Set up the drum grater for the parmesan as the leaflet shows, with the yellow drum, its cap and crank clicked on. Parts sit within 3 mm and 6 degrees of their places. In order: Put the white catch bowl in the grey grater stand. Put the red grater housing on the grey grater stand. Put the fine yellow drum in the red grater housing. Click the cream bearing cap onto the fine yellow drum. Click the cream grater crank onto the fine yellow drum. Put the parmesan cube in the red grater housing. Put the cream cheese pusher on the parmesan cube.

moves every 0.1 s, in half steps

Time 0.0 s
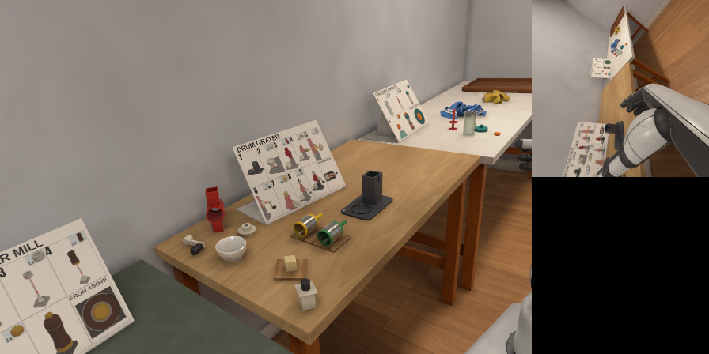C522 R646587467420503560556541572136t521485675i530648677m506649678r482650673l460647646e604514365

hold
B503499500
B510495500
B520489500
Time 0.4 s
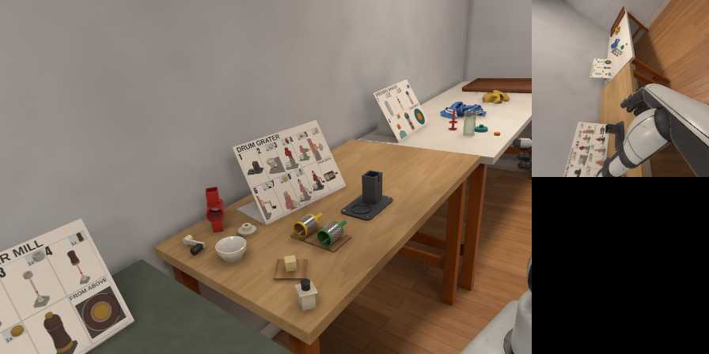C522 R646587469420503560556541572136t521484675i530648677m506649678r482650673l460647646e603514367

B530484500
B539480500
B546476500
R498500504 B551473501
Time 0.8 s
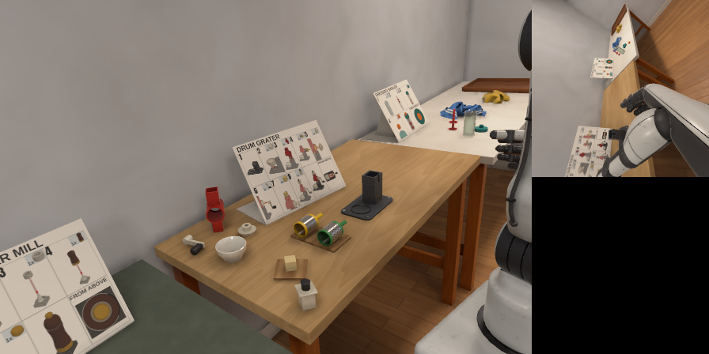C522 R643587486420503560556541572136t521484675i530648677m506649678r482650673l460647646e600514385

B556471501
B558470500
B557470500
B556471500
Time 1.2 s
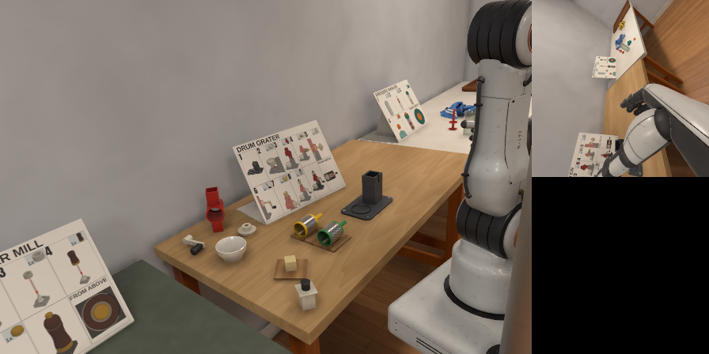C522 R638587514420503560555542572136t521484675i530648677m506649678r482650673l460647646e596514413

B555472500
B550474501
B541478501
B534482500
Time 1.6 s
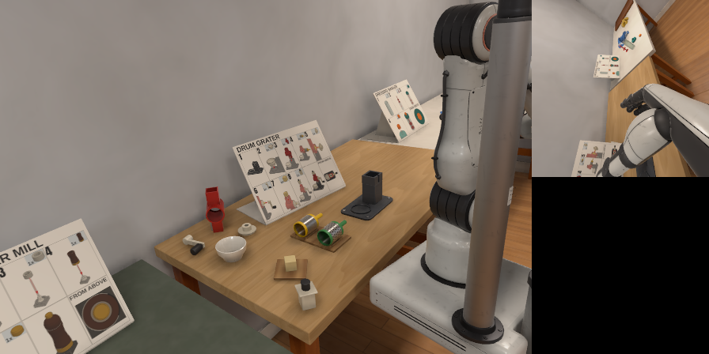C522 R634587539420503560555542572136t521484675i530648677m506649678r482650673l460647646e592514437

B526487500
B516492500
hold
hold
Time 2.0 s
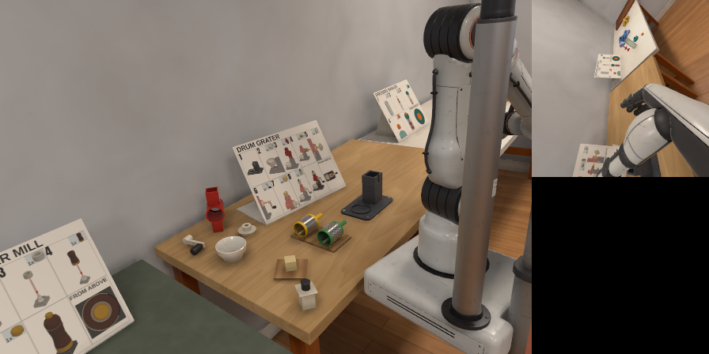C522 R633587547420503560555542572136t521484675i530648677m506649678r482650673l460647646e591514445

B500500500
hold
Ri501500500m501500500r500485502l500497502
Ri503500500m502500500r501441491l502469509
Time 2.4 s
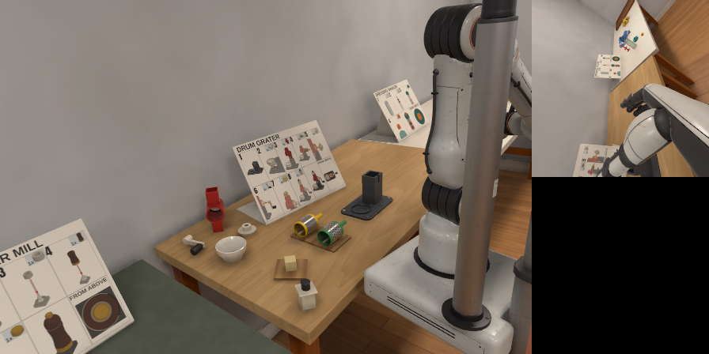C522 R633587547420503560555541572136t521485675i530648677m506649678r482640674l460645647e591514445

Rm503500500r502416458l509424494
Ri503501500r503429424l511414454
Rr501468434l505446433
Rr501494465l502485452
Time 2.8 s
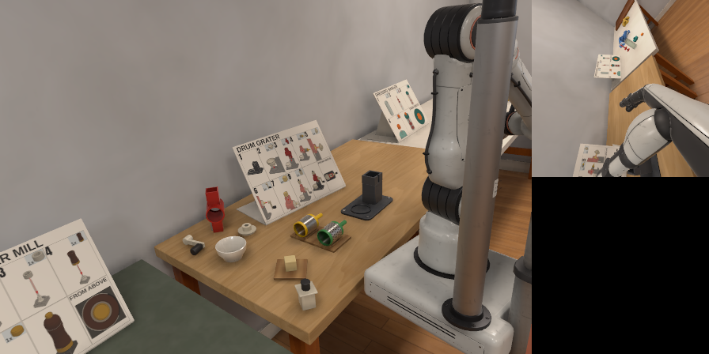C522 R633587547420503560555542572136t521484675i534649677m509649678r485557599l469554597e591514445

Rr501500492l500502479
Ri500499500r501500497l501501494
R489502503502494496500t500505501i500495501m500495500l501501495
R478504507502488492500i500495500
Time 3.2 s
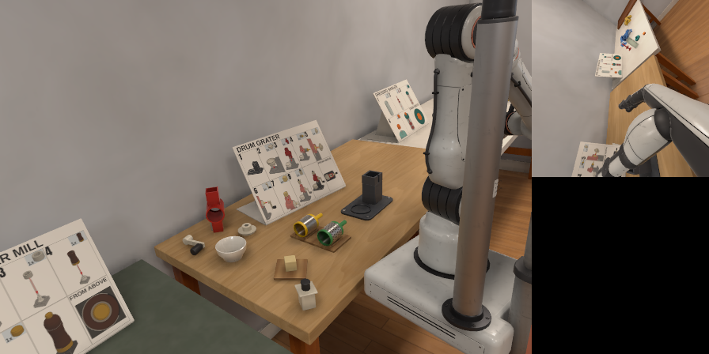C522 R631587547418504557554540574135t521487676i533640680m509646678r486557594l470556585e591514445

R466506509502482488500t500505501m500495500
R453510511503474481500t500504500i500504498m500496500
R447512510502472479500
R447510510504470480500
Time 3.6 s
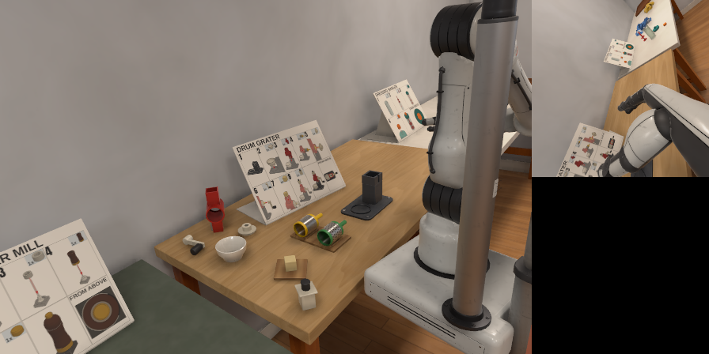C522 R621590548410515541544532584125t522492676i533636681m509642678r486557594l470556585e594514446

R443510508504470480500
R442510507506470480500i501505497
R441510505507470479500
R441508505509470480500
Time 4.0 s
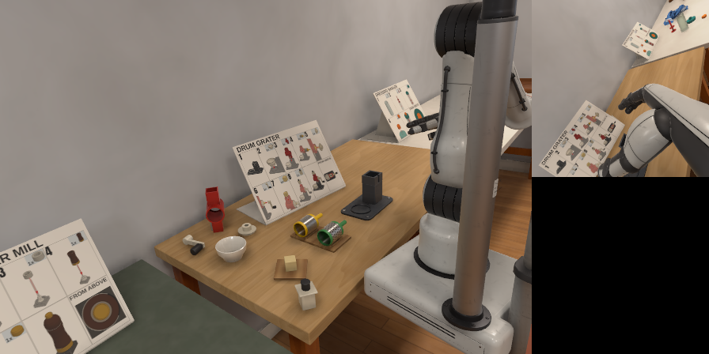C522 R608593549406528520527522594127t522493676i534640678m509642678r486557594l470556585e596514447

R440506502508470481500
R437506498509470482500
R437506496511470483500
R437506496511470483500
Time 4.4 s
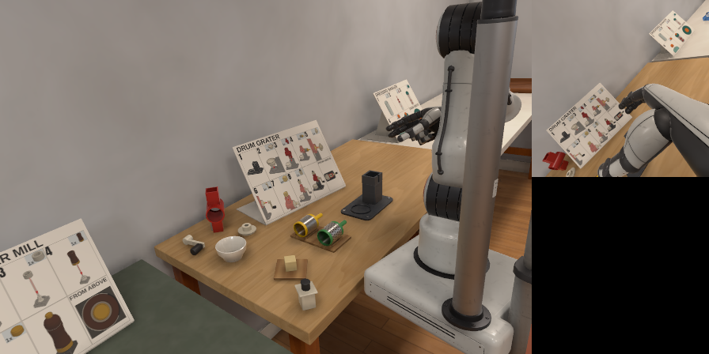C522 R596595548408538503509514599127t522493676i534641678m509642678r486557594l470556585e597514447

R438506494511470483500
R436506493511470483500
R435504490513470484500
R433504489515470485500
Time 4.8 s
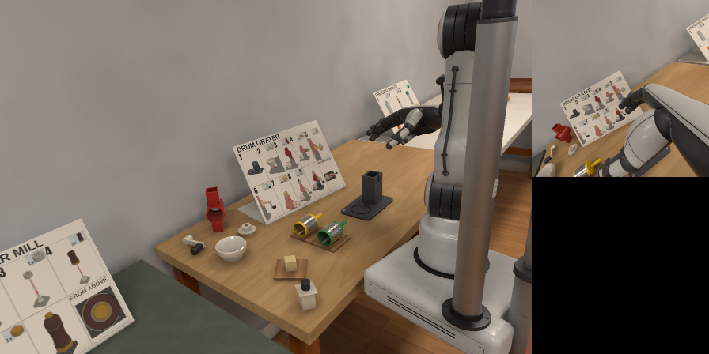C522 R580597545416552484484504599127t522493676i534641678m509642678r486557594l470556585e596514447

R434504488514470487500
R432504487514470487500
R431502486514470487500
R432502484516470488500
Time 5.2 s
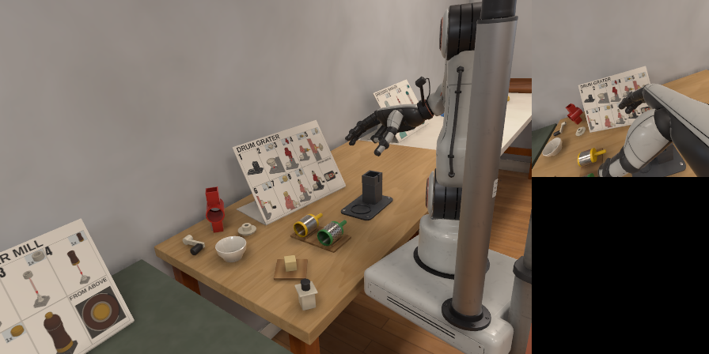C522 R568599542426561473464498593127t522493676i534641678m509642678r486557594l470556585e596514446

R432502482516468488500
R431504481516470491500
R429502480516470491500
R430502478515470492500
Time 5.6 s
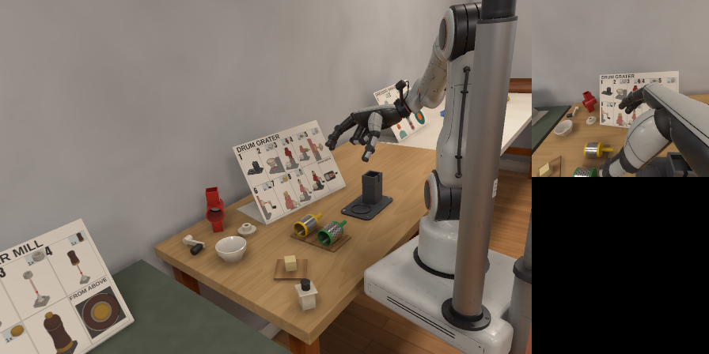C522 R552600537441572463440491579127t522493676i534641678m509642678r486557594l470556585e597514446

R430502478517468493500
R431502477517470493500
R429502476517470493500
R430502474517470493500
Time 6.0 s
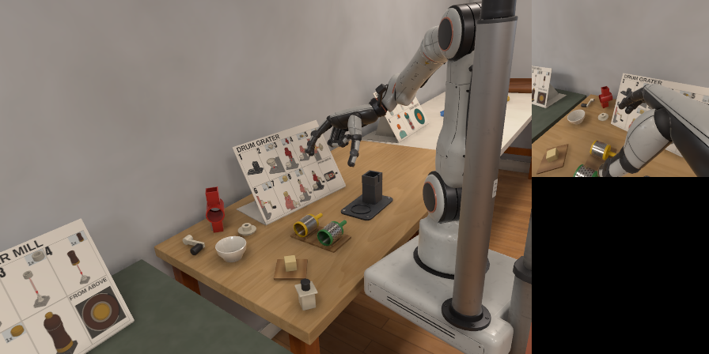C522 R537602531456581460422487561127t522493676i534641678m509642678r486557594l470556585e598514447

R432502475518470496500
R432500475517470498500
R431502472517468498500
R432504470517470498500
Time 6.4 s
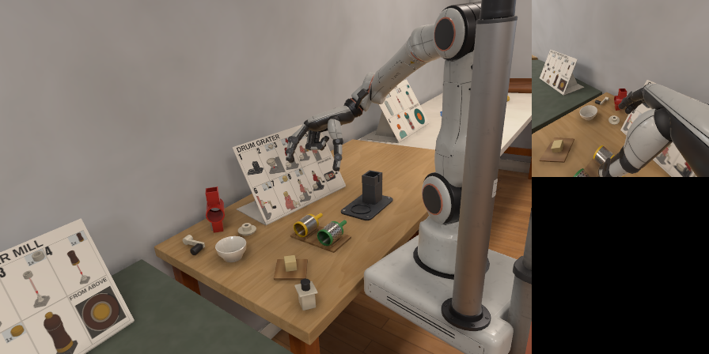C522 R523603526469587462409484538127t522493676i534641678m509642678r486557594l470556585e597514450

R430504469519470499500
R430504470519468499500
R434504471516470500500
R434504471515470501500
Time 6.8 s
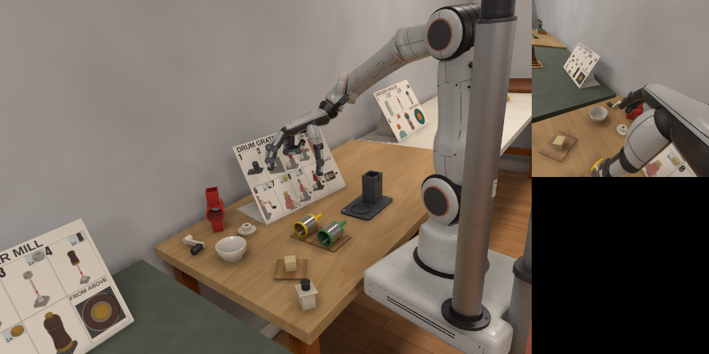C522 R508605520480592467402483512127t522493676i534641678m509642678r486557594l470556585e595514454

R435506470517468502500
R436506468517468502500
R437508469517470502500
R439510470517470502500
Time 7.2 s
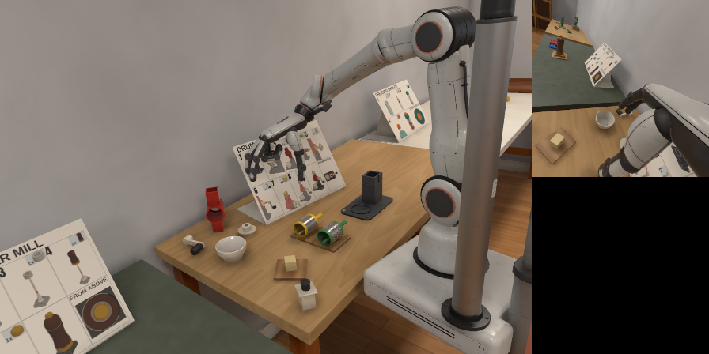C522 R494607514488596476402484485127t522493676i534641678m509641678r486557594l470556585e590515460

R439510470516468504500
R437510469516468504500
R441514471516468504500
R444514473515468506500
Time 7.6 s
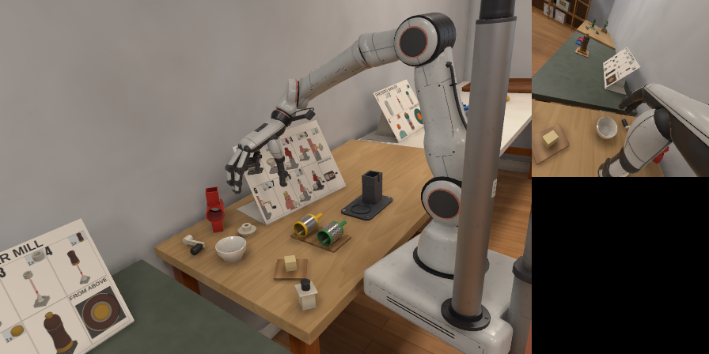C522 R483610508492598484408486463127t522493676i534641678m509641678r486557594l470556585e583517465

R444516473517468507500
R447518472515468506500
R451522474515468506500
R453526477514468508500
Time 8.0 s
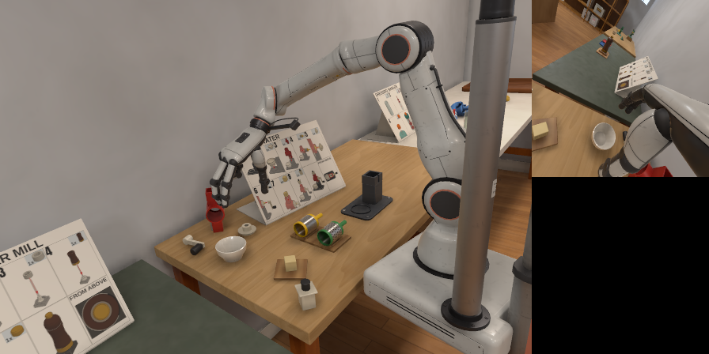C522 R471614503492599494421490439127t521493676i534641678m509641678r486557594l470556585e574520469

R458528477514468508500
R461530479514468508500
R464534483514468508500
R466538487512468507500
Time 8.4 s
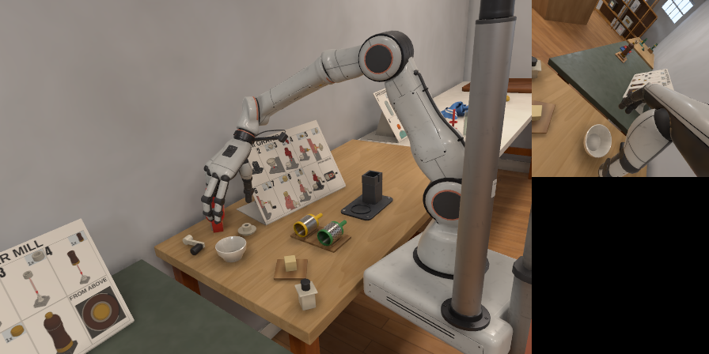C522 R460623499487599504442495419127t521493676i534641678m509641678r486557594l470556585e564524472

R472546489512468507500
R479554493511470508500
R487554495510478507500
R494550499504488505500
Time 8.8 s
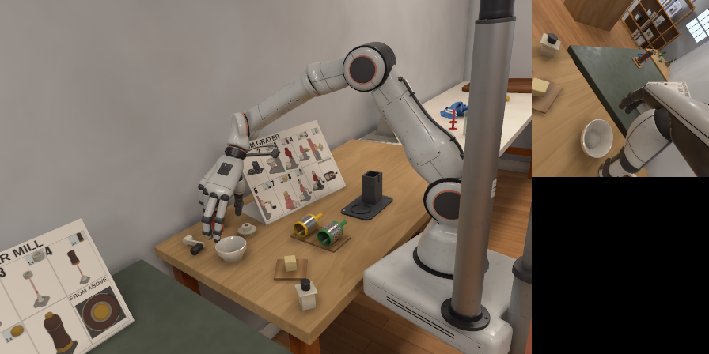C522 R455635498482598508460500409127t521493676i534641678m509641678r486557594l470556585e556529475

R501534498502496501500
R503514499
hold
hold
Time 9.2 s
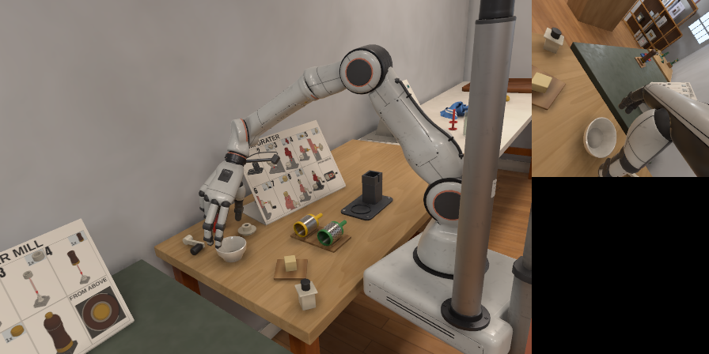C522 R455638498482598508460500408127t521493676i534641678m509641678r486557594l470556585e554530476

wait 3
R504496500
hold
R504496500
hold
hold
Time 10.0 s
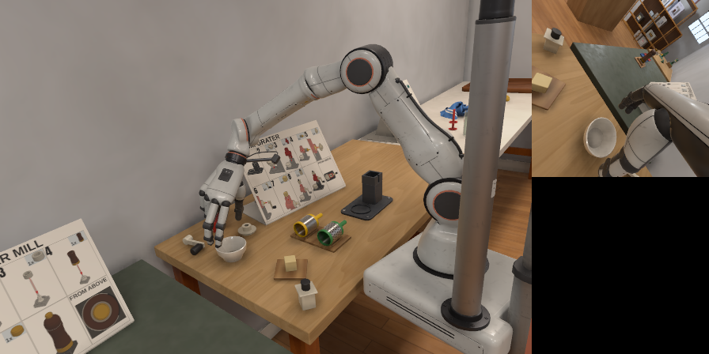C522 R455638498482598508460500408127t521493676i534641678m509641678r486557594l470556585e554530475

R507514499t500505500i500495500m500497500
R509534500t500507500i500493500m500495500
R509544500t500507500i500494500m500495500
R506542501t500507500i500494500m500495500
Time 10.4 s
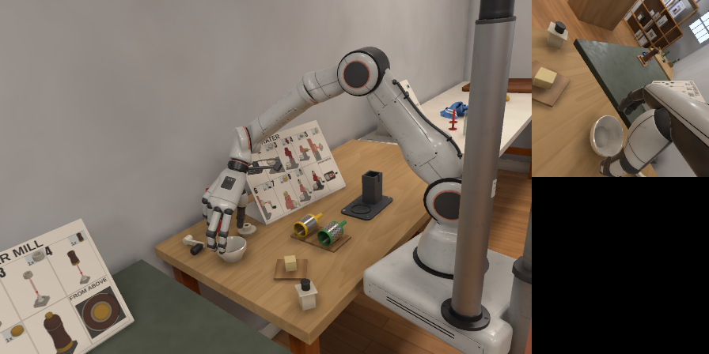C522 R456645498482598508460500408114t522500676i534634678m509637678r486557594l470556585e553531477

R504538502499500502500t500507500i500493500m500495500
R502536501t500507500i500493500m500495500
R502532501t500506500i500493500m500495500
R502524501t500506500i500493500m500495500
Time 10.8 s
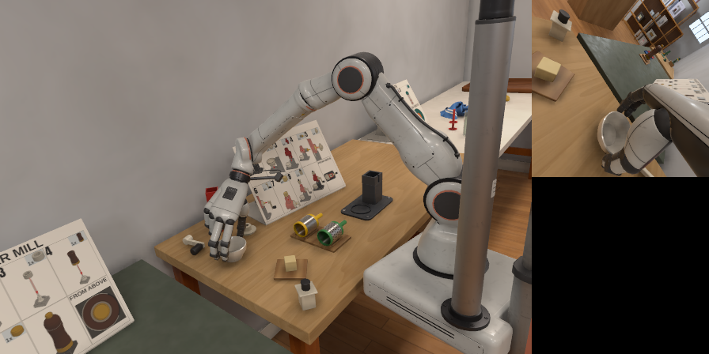C522 R455653498481598508460500408098t522508676i534625678m509630678r486557594l470556585e550534479

R502512501t500506500i500494500m500495500
Rt500505500i500494500m500495500
Rt499500500i500494500m500495500
R503498499i500499500m500495500
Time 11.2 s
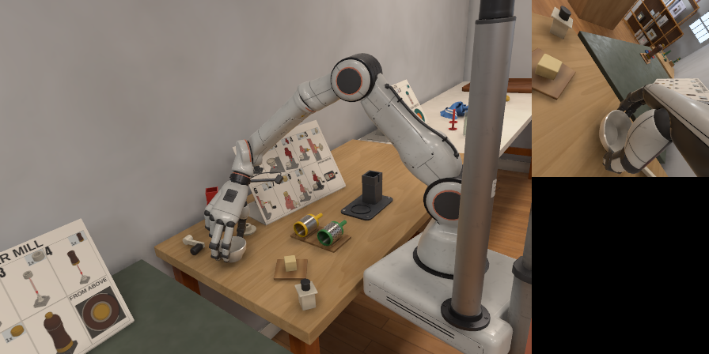C522 R455654498481598508460500408090t521510676i534619678m508624678r486557594l470556585e549535479

Rt500499500m501495500
Rm501495500
Rm500495500
Rt500502500i500499500m499500500
Rt500509500i500496500m500498499r500501499l500500499
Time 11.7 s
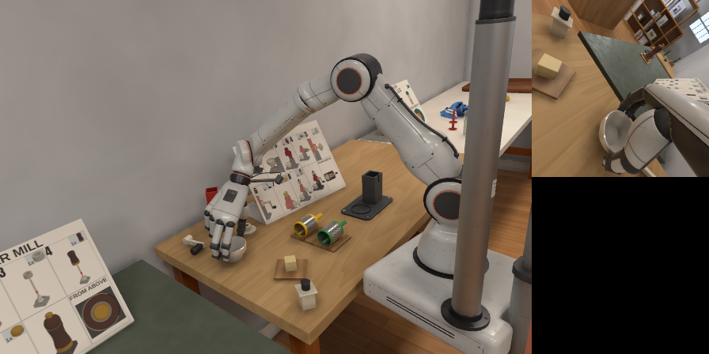C522 R455654499481598508460500408089t521510676i534620678m509620678r486557594l470556585e549535479

Rt501516500i499493500m500495499r500500496l501500496
Rt501520500i499490500m500491499r500500496
R503492499t501518499r500500496l501501496
R503472499t501519499i499489500m500490499r500500496l501501496
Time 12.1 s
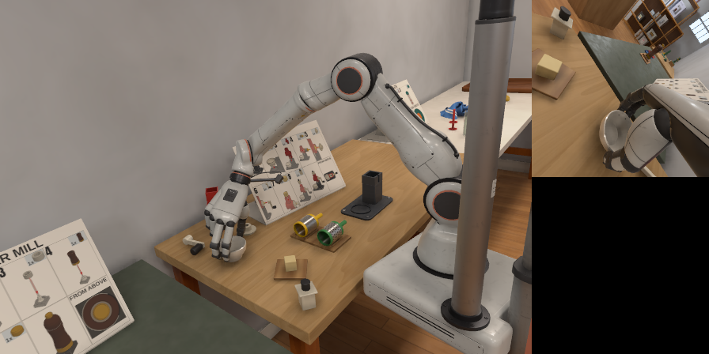C522 R455653498481598508460500408085t521513677i534619678m509619678r486557589l470557580e549535479

R506448501500502500500r500501496
R524432510500510500500r500501496l500501497
R546426520500518500500t500518499r500501496l500501497
R568436530499524502500
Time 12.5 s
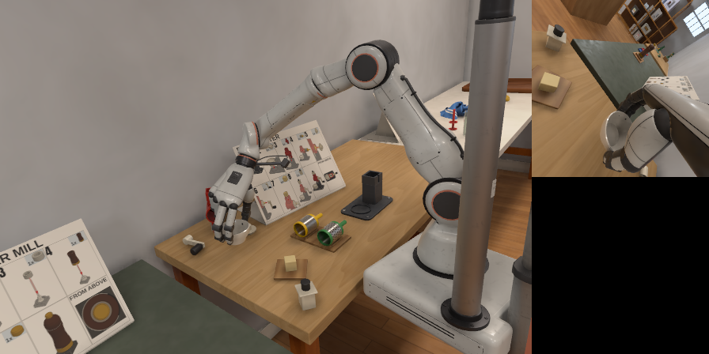C522 R460641501482598509454500411083t522513677i534617678m509619678r486558584l470558576e558528476

R584450538499528502500r500501496l500501497
R595466544498528499500
R596472545499528497500
R598480546501526498500r499502498l500501498
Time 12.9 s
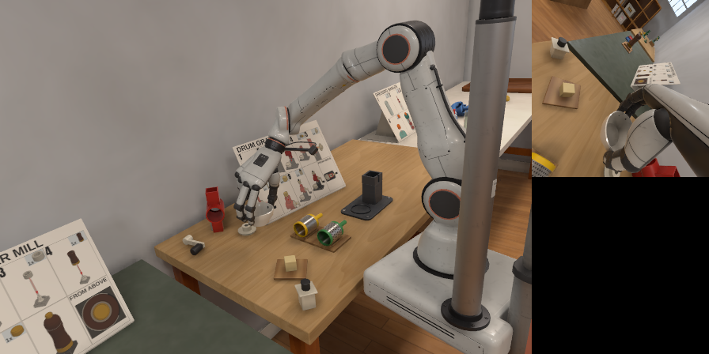C522 R482632511483598513434498425083t521513677i534617678m509619678r486558581l469559574e574520470

R599484544501524498500
R597490543499524497500
R598492546499524497500
R600496547500524496500
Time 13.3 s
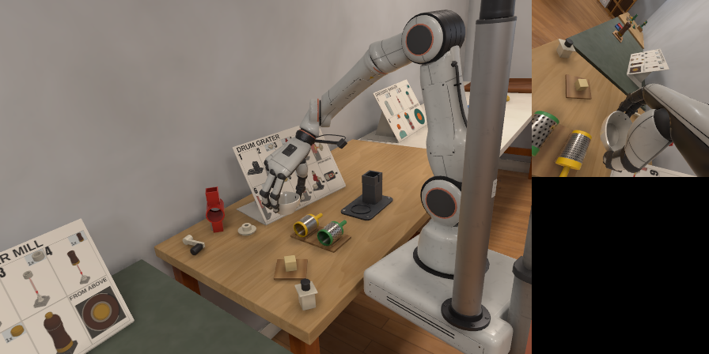C522 R500631519484598515423497437083t521513677i534617678m509619678r486560579l469560572e586516463

R600500547500524496500
R598504546502524496500
R596506545502526496500
R599510544500526496500
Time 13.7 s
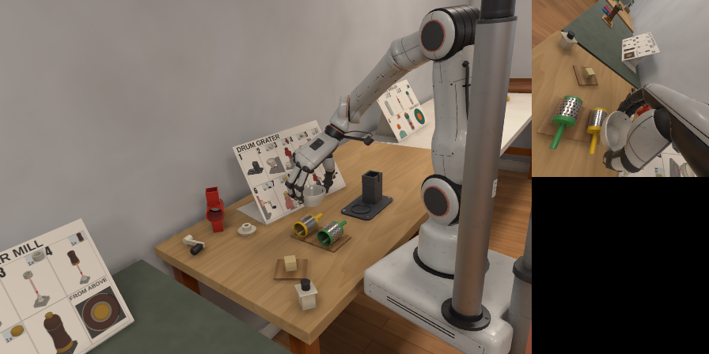C522 R525631530488598518411497455083t521513677i534617678m509619678r486560579l469560572e593515458

R596512545500526496500
R598516546500528496500
R596518545500528496500
R598524546502528496500
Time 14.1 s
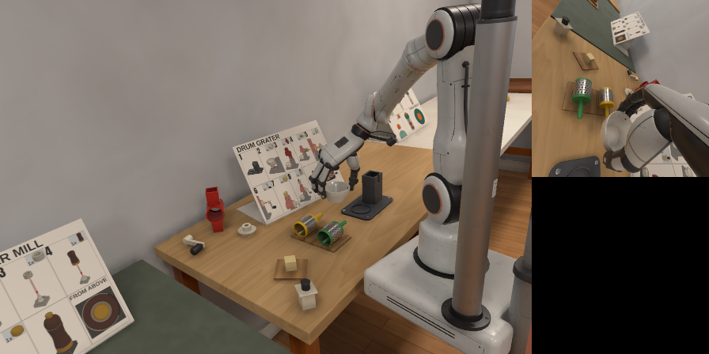C522 R546635540492598519403497474083t521513677i534617678m509619678r486560579l469560572e596515457

R595528546502530496500
R585536541500528496500
R575542538500526496500
R550542529502516496500
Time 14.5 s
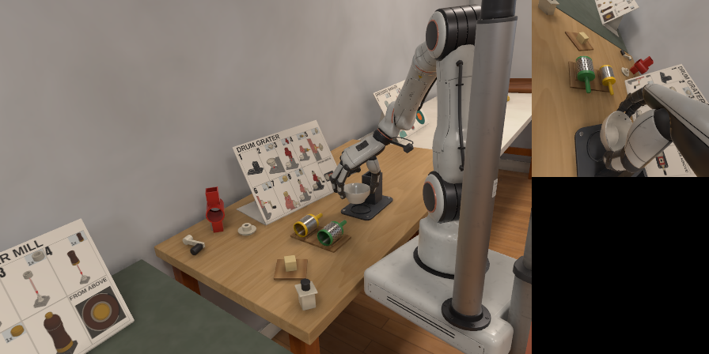C522 R563643549497598519400498494083t521513677i534617678m509619678r486560579l469560572e597515462

R528540520
R511524508502502496500
R504506502
hold
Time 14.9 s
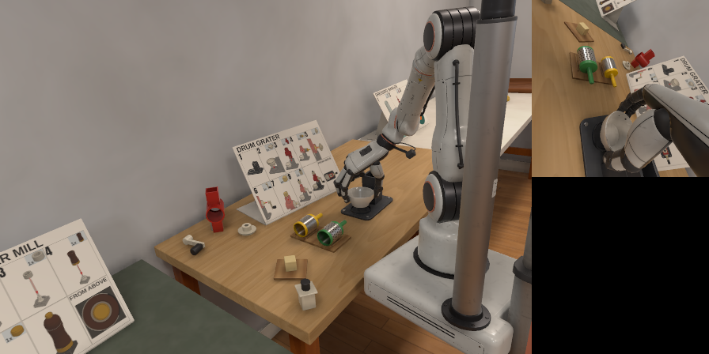C522 R566648550498598520400498496083t521513677i534617678m509619678r486560579l469560572e598516467

hold
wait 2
R500500500
R498500499
hold
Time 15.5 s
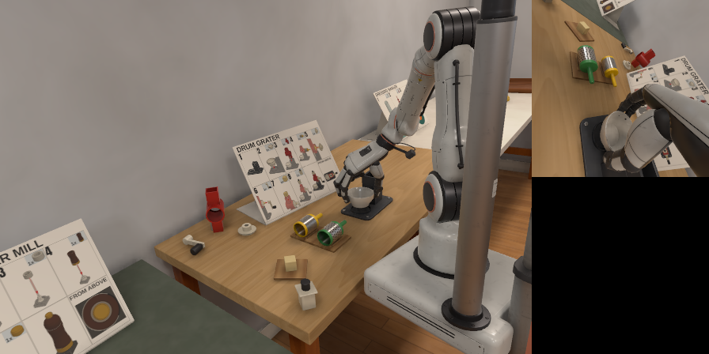C522 R566648550498598520400499496083t521513677i534617678m509619678r486560579l469560572e598516467

hold
hold
R501506498
R503514495
R503516495501498503500
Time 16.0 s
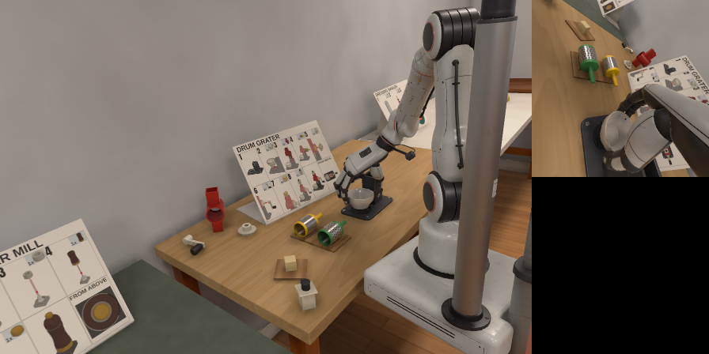C522 R565649550498598520400499496083t521513677i534617678m509619678r486560579l469560572e598516468

R500514496
R500514496
R501512498
hold
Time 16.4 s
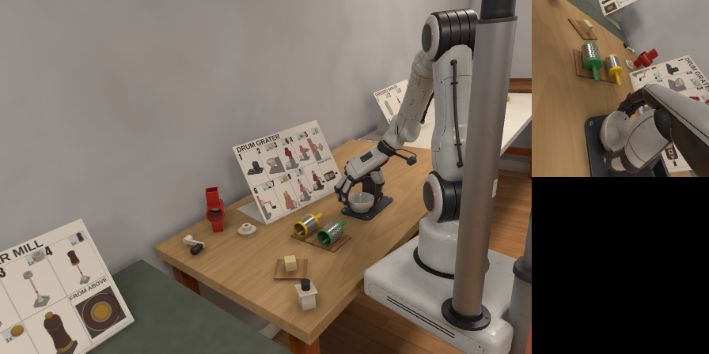C522 R565653549497598520400498495083t521513677i534617678m509619678r486560579l469560572e598517470

R501502498
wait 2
Rt500514499i499494499m501493499r500501500
R500498500t500505500i500498500m500498500
Rt500499500i500501500m500501500r500499500
Rt500499500i500501500m500501500r500499500
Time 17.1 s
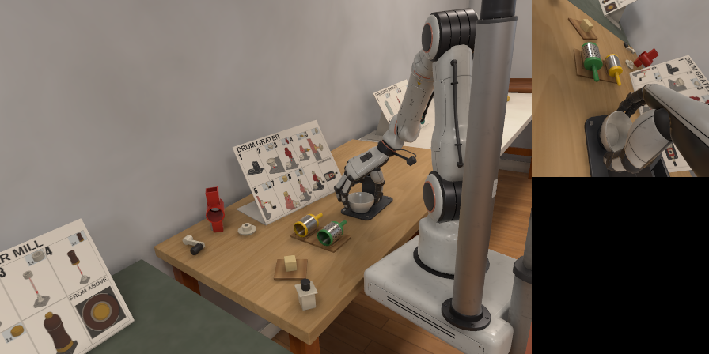C522 R565653549497598520400498495085t520512677i534618678m509620678r486560579l469560572e598517470

Rt500498500i500502500m500502500
Rt500498500i500502500m500502500
Rt500495500i500507500m500506500r500500502l500499502
R501496498t501490500i500512500m500510500r500497504
R502476496i500512500m500510500r500498508l501497507
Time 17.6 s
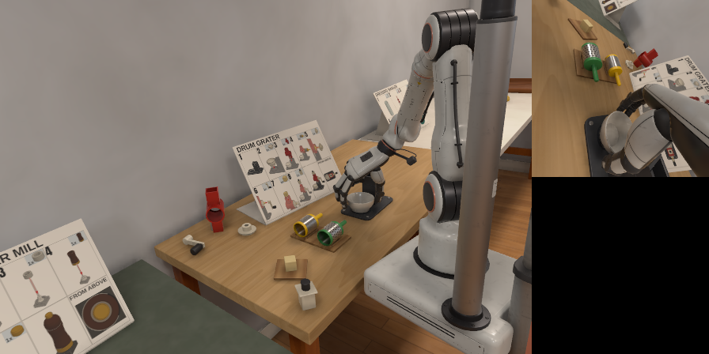C522 R566652549497598520400498495103t521504677i534628678m509629678r486558582l468559574e598517470

R501456494m500506500r500499506l502496506
R501448494r500500504l501498507
R501454494r500500503l501499506
R500472496r500500503l500501504
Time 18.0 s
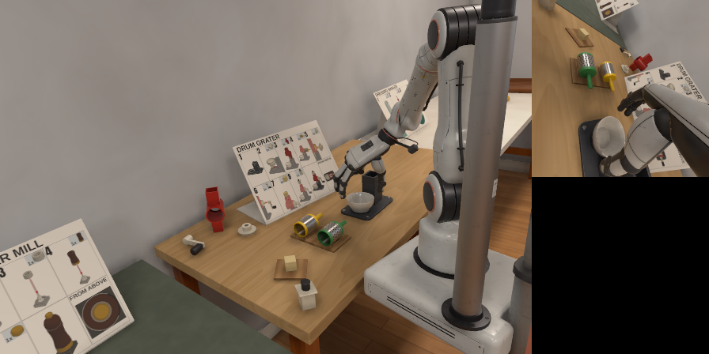C522 R566642548497598521400498495111t521500677i534633678m509632678r486557589l470555583e598515461

Rr500500503l501500503
Rr500500503
Rr500500503
R500498500498500499500t500503500i499498500m500497500
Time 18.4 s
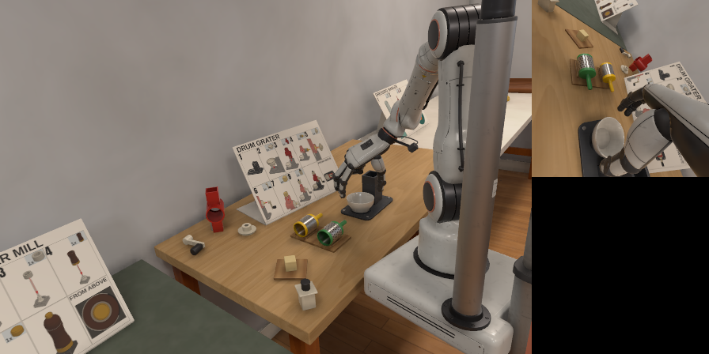C522 R566641548497598520400498495111t521500677i534633678m509632678r486557593l470555585e598515461

R492484498493502496500t500509500i499492500m500492500
R483466493485504494500t500512500i500488500m500488500
R473450490478508490500t500512500i500488500m500488500
R465442488472510485500t500511500i500488500m500489500
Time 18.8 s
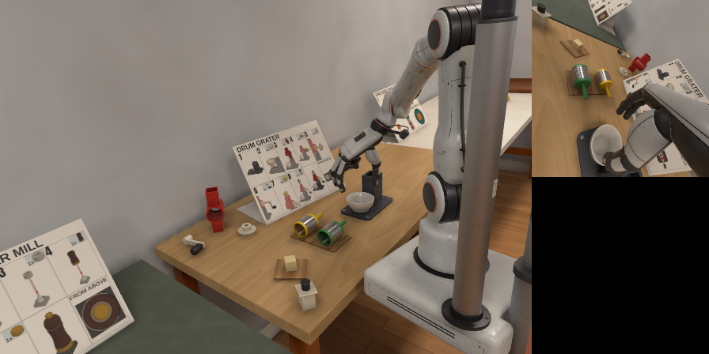C522 R562634546504600508400504499085t521513677i534619678m509619678r486557593l470555585e597515459

R456440490471514482500t500502500i500499500m500499500
R451440490474516481500t500507500i500497500m500496499r500500498l500500498
R447442490477518479500t500502500i500497500m500497500r500500501l500499500
R444444490480520478500t500499500i500499500m500499500l500500501
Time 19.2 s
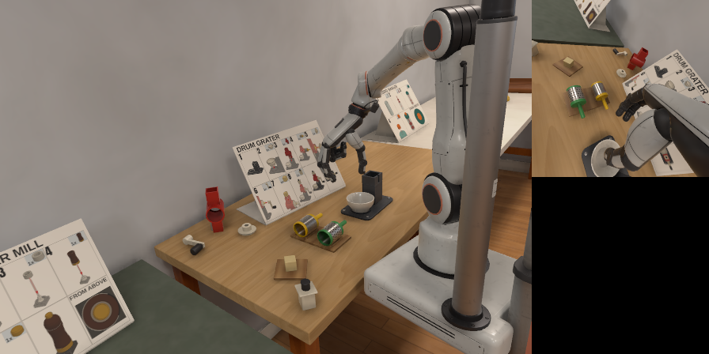C522 R552621543519597488403521509074t521519677i533614678m509614678r486557593l470555584e595515459

R438446489484522478500t500506500i500496500m500496500r500500499l500500499
R435448490487524477500t500501500i500499500m500499500r499500500l500501500
R430450492492526477500t500506500i500496500m500497500r500500499l500500499
R426452494496528478500t500498500i500501500m500501500r500500501l500500501
